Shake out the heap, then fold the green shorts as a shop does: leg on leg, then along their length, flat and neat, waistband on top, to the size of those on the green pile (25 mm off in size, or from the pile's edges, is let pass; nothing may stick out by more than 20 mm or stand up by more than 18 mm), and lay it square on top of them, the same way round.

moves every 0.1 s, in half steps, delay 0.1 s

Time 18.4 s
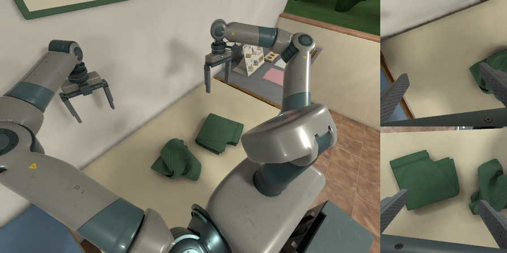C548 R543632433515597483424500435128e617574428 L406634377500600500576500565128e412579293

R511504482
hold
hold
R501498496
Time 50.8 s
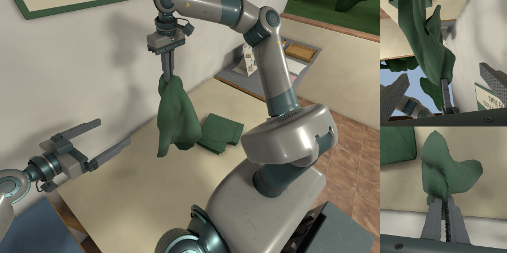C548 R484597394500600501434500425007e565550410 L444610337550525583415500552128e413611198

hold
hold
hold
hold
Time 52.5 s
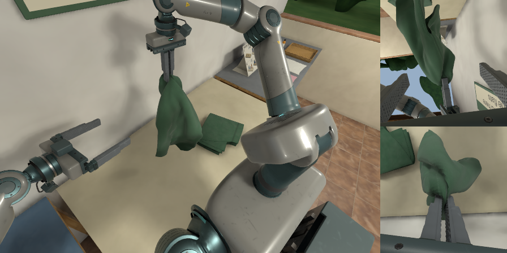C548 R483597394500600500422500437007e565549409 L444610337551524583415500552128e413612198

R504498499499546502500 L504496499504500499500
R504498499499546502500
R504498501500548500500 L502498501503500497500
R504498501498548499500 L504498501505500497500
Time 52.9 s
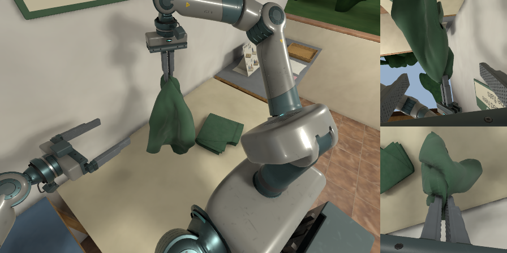C548 R483598394500600500408500462007e566547407 L444610337551521584415500552128e414612197

R502498499498546499500e499486487 L502498501
R502500499498546499500 L504496499504500499500
R504500499500546500500 L504496499502500499500
R504500499499546502500 L504496499505500497500
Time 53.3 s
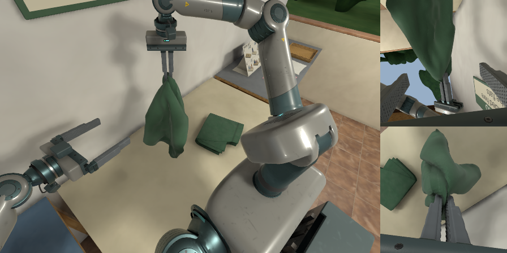C548 R483598394500600500401500490007e567544405 L444609337551518584415500552128e414613197

R504500499499546502500
R504498499499546502500e500488485 L502498501505500497500
R504498501500548500500
R502498499500548500500 L504496499502500499500
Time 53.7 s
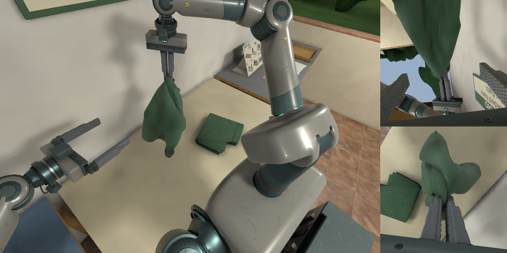C548 R483599394500600500402500518007e568542403 L444609337551515584415500552128e414613196

R502500499500546500500 L504496499502500499500
R504500499499546502500e498486485 L504496499505500497500
R504500499499546502500
R504498499499548502500 L504496499505500497500
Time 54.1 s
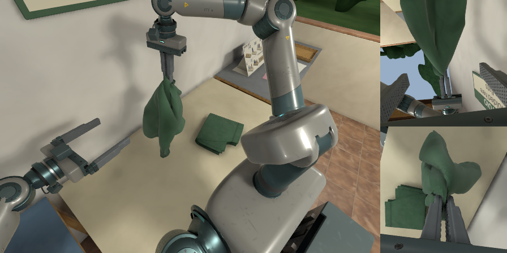C548 R483599394500600500411500546007e568540401 L444609337552513585415500552128e414614196

R504500499500546500500
R504500499498546499500 L504496499505500497500
R504500501500544500500e495498497 L504496501e497512505
R504498501499540502500e496486482 L504496501504502499500e496516507
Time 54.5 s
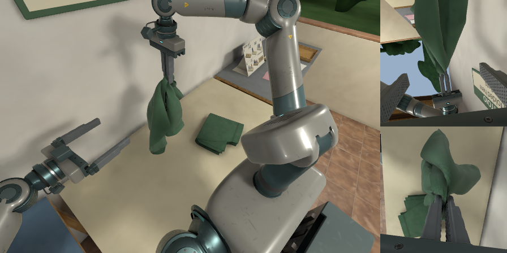C548 R483599394500600500428500569007e569537398 L444609337552510585415500552128e415614196

R504498499499540502500 L506498502502502499500e492518506
R504498499499540502500 L504496499505502497500e497520505
R504498499500544500500e497492489 Le497522505
R504500499500546500500e494488484 L504496499505500497500
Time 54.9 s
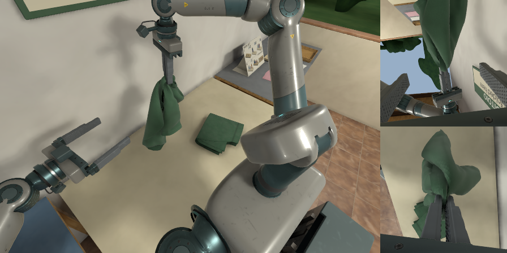C548 R483600394500600499447500585007e569535395 L444609337553507585415500553128e414617196

R504500499500546500500
R504500499499546502500e494496492 L504498501505502497500
R504500499499546502500e495504505 L504496499
R504500501499546502500 L504496499505502497500
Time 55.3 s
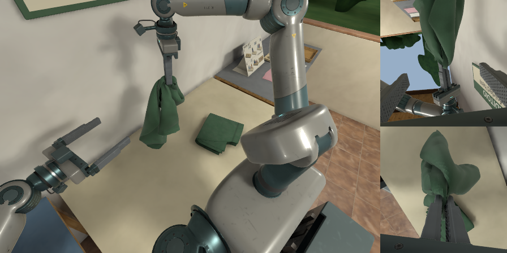C548 R483600394500600499473501596007e569533392 L444608337553505585415500553128e414619196

R504500501500546500500e492502500
R502500499500546500500e492504506 L502496499505500497500
R503500497500546500500 L502496499505500497500e499530504
R504500499500546500500 L504498499505502497500e496530507
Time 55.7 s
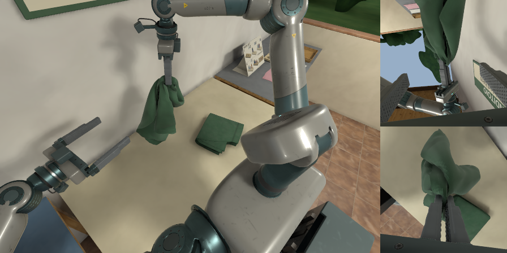C548 R483601394500600499501501600007e569533393 L444608337554502584416500554128e414622197

R504500499502544501500e495504503 L504498499e498528508
R504498501502536501500 L504496499502502499500e497520505
R504498501499526502500 L504498499502500499500e499514502
hold
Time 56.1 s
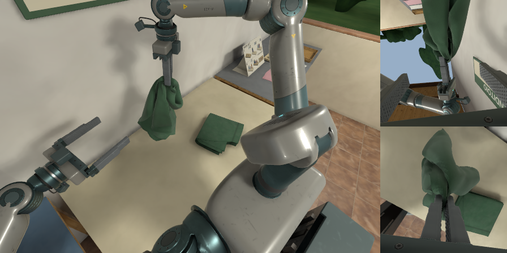C548 R483601394500600500528500596007e569533393 L444608337554499584416500554128e414627198

hold
hold
R504498499502500501500
hold
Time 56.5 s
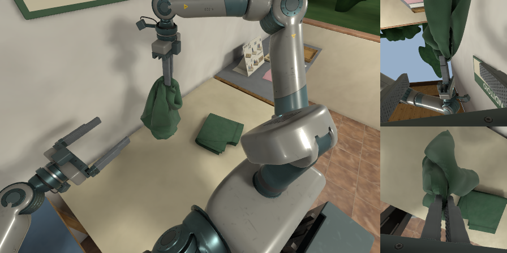C548 R483601394500600499533501594007e569533393 L444608337554498584416500554128e414627198

hold
hold
R504496499
hold
